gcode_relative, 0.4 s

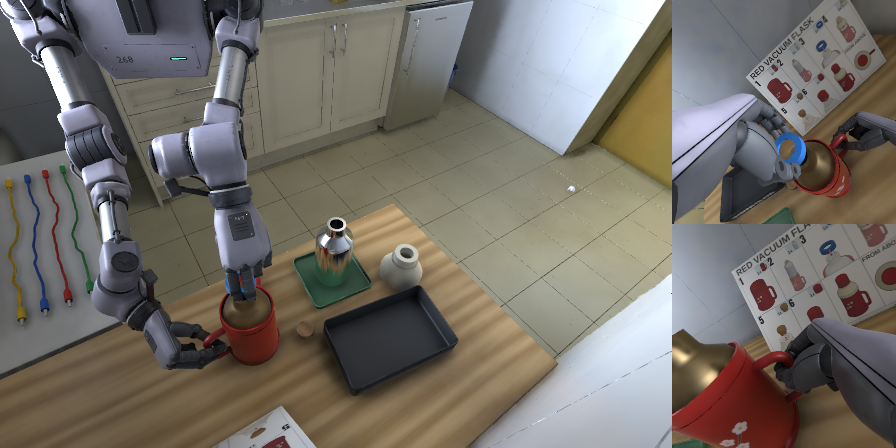R 712 116 88, 3 91 -42, 100 -4 -1, 0, tips 15 45 122, 21 52 125, 5 47 124, -12 43 56, -28 40 51. L 673 178 250, 0 -1 -100, -98 -18 0, 44, tips 15 -17 124, 23 -76 125, 5 -76 125, -12 -40 58, -27 -38 54. Base. Camera 1031 241 776, -65 18 -74, 19 98 7

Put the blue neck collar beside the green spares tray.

T2 G91 G1 X-0.1 Y0.0 Z2.4 A0.0 B0.0 C0.0 S29.8
T2 M100 (middle) 0.0 -0.9 0.2
T2 M100 (ring) -0.1 -1.0 -2.0
T2 M100 (little) -0.1 -1.2 -2.1
